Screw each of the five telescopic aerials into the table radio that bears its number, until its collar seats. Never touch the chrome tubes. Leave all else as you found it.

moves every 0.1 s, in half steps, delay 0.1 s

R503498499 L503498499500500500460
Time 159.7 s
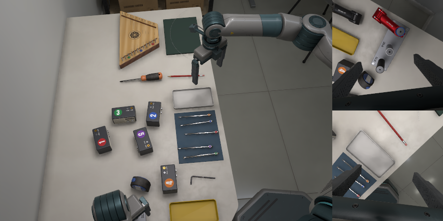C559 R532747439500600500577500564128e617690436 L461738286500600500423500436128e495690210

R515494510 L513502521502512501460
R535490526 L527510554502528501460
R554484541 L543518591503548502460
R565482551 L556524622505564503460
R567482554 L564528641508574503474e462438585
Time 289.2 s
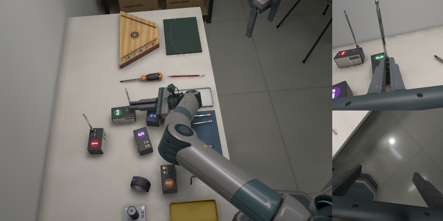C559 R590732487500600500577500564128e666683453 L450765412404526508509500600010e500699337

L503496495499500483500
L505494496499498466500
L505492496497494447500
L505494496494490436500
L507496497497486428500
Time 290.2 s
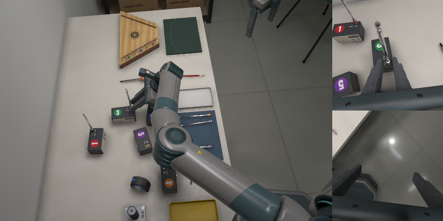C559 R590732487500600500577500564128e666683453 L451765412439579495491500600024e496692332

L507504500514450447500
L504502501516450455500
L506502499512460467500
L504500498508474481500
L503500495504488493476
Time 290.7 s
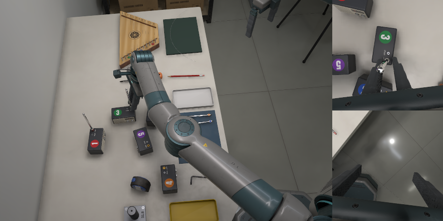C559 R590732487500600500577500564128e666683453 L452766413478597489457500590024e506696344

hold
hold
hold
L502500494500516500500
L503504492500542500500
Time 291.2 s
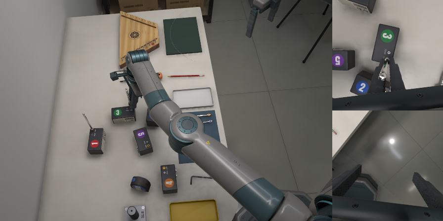C559 R590732487500600500577500564128e666683453 L452766413480597490454500589010e506697344

L504508491500570500500
L502508489500600500500e433498417
L501508488500624500500e436498409
L501508488498638499500e442502413
L499508490498642499500e453510423
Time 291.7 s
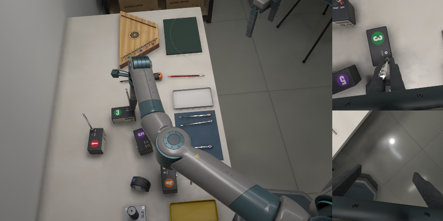C559 R590732487500600500577500564128e666683453 L452766412476597503513500599010e492695326

L499508490498638499500e467516442
L498508492498630499500e479518459
L500508493498596499500
L501508496500556500500
hold
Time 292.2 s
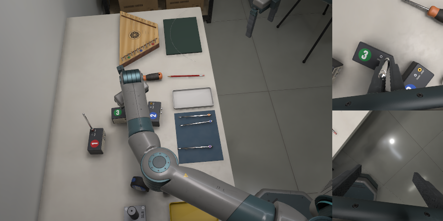C559 R590732487500600500577500564128e666683453 L451766411487597520583500555010e487696316

hold
hold
hold
L502508497498500499513
hold
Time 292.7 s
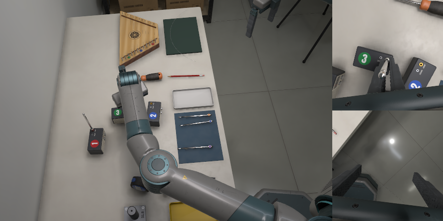C559 R590732487500600500577500564128e666683453 L451766411488597521587500550010e487697316

hold
hold
L504492498500486500500
L503490499500448500500
L503488502500410500500
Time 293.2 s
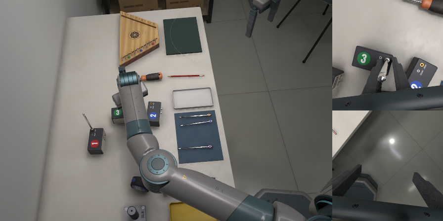C559 R590732487500600500577500564128e666683453 L451768411488597520584500554023e487697316

L504492505500382500500
Re491500499 L503494502499370502500e543490577
L503496502499366502500
L503496502499370502500
L502496501499386502500
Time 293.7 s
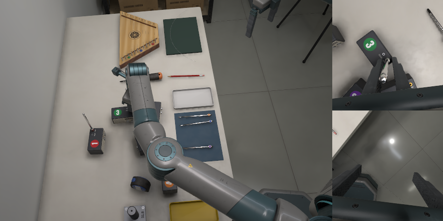C559 R590732487500600500577500564128e666683453 L451767412478597506527500596023e492695326

L502498501499402502500
L501498498499418502500
L504498498499442502500
L503498495501466503500
hold
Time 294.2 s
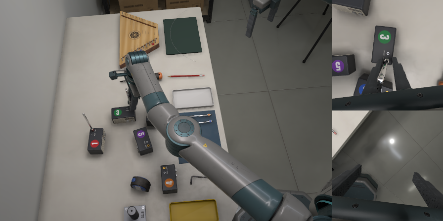C559 R590732487500600500577500564128e666682453 L451766413480597491460500591023e505697343

L502498494502496501477
L502498494500500500500
hold
hold
L503500495500502500500
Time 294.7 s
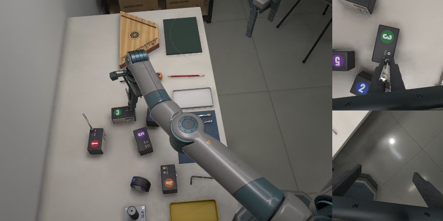C559 R590732487500600500577500564128e666682453 L451766413479597489454500589010e507697345

L503502492500522500500
L503506492500548500500e456496451
L502508489501580498500e432494421
L502508489501610498500e428496406
L502508489501630498500e432502404
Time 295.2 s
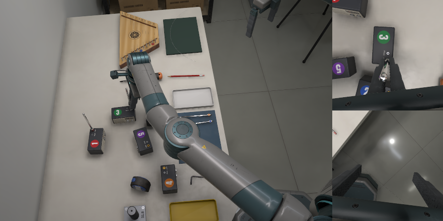C559 R590732487500600500577500564128e666682453 L451766412477597496481500598010e497695334

L501508488498640499500e442508413
L501508488498640499500e457514428
L499508490498636499500e470520444
L499508490498622499500e481516463
L501508491498584499500e493514486
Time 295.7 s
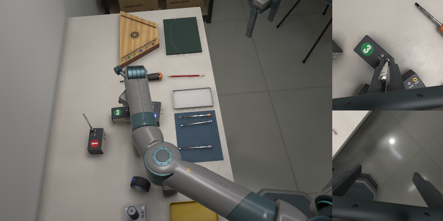C559 R590732487500600500577500564128e666682453 L451767412483597517569499572010e488696318

L500508493498546499500e500510500
L502508494e506512506
hold
hold
hold
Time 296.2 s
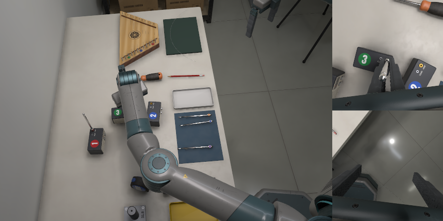C559 R590732487500600500577500564128e666682453 L451767411488597521587499550010e487697316

L502508494497500501513
hold
hold
hold
L502494497
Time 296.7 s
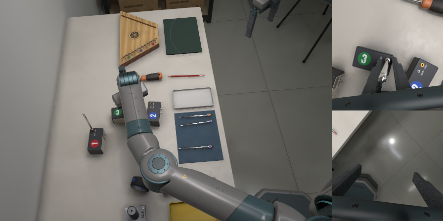C559 R589732487500600500577500564128e666682453 L451768411488597520587500550023e487697316

L504492498500476500500
L504490501500438500500
L505490503500404500500
L505492503500382500500e532490557
Re487510501 L503496502502374501500e543492572
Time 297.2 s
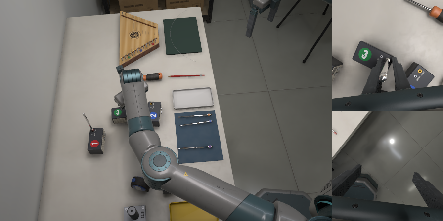C559 R590732487500600500577500564128e666682453 L451767411484597516570500571023e488696319

L503496502502370501500
L503498502499374502500
L502496504499384502500
L503496502499396502500
L504498498499428502500
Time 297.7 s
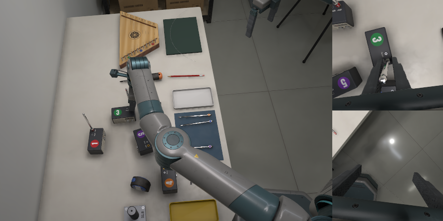C559 R590732487500600500577500564128e666683453 L451767413478597496483500598023e501696338

hold
hold
L502498494502496501477
L502498494
hold
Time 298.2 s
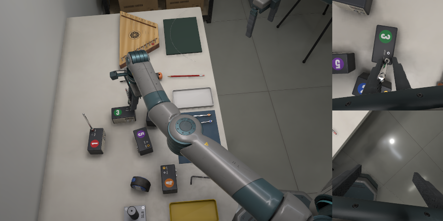C559 R590732487500600500577500564128e666683453 L451767413479597491459500591010e505696342

L502498494500500500500
L502498494500506500500
L502502494500532500500
L502506494500564500500e457498450
L501508491500596500500
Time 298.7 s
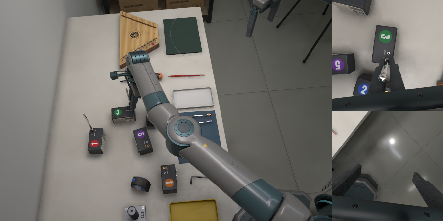C559 R590732487500600500577500564128e666683453 L451767413478597492464500593009e503696341

L501508491500618500500
L499508490500632500500e443504416
L499508490498638499500e455508427
L498508492498636499500e468512440
L498508492498630499500
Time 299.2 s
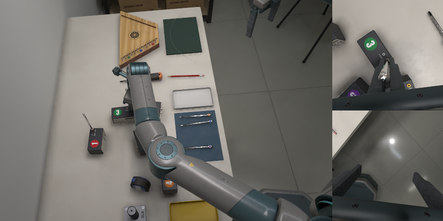C559 R590732487500600500577500564128e666683453 L451767412478597510541500591009e491695323

L498506492500598500500
L499506494500558500500
hold
hold
hold
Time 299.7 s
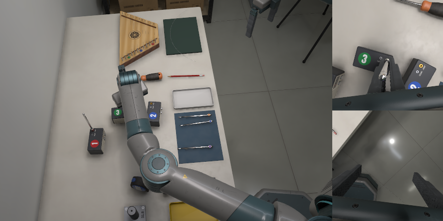C559 R590732487500600500577500564128e666684453 L451767411488597521587500550009e487697316

hold
L501506496498500499513
hold
hold
hold
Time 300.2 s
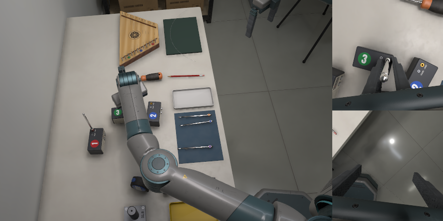C559 R589732487500600500577500564128e666684453 L451768411489597520587500550022e487697316

L504494498500486500500
L504492501500450500500
L506490502500412500500
L505492503499386502500e528488555
L503494502499376502500e541488568
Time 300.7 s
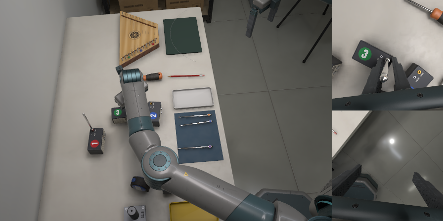C559 R590732487500600500577500564128e666683453 L451767411483597514561499579022e489696320

L503496502499372502500
L502496504499372502500
L502496504499380502500
L503498502499390502500
L504498498501418503500
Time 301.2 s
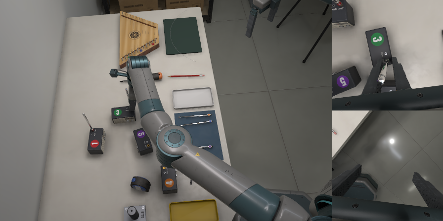C559 R590732487500600500577500564128e666683453 L451767413478597495479500598022e500696337

L505498496501452503500
hold
L502498494500494500478
L502498494500498500500
hold
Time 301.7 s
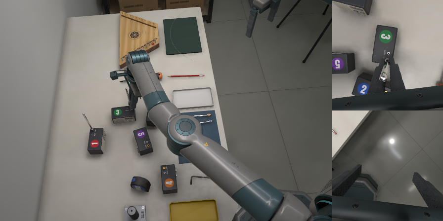C559 R590732487500600500577500564128e666683453 L451766413479597491459500591010e505697343

hold
hold
L502502494500522500500
L503506492500554500500e460498456
L501508491500588500500e439496426
L501508488501614498500e433498412
